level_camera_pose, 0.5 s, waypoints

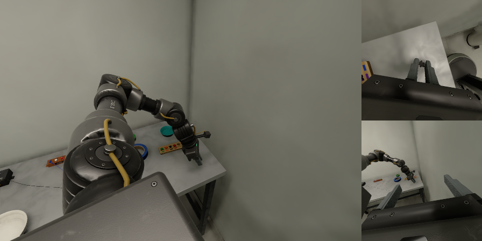R 357 229 39, -23 20 95, 96 -9 26, 110. L 91 638 524, 40 92 -3, -8 0 -100, 17. Camera 675, 0 60 80, 100 0 0
R589557260477520595596491526110 L523660381540592497492500400017

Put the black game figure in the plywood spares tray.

L504654397536592517544500410015
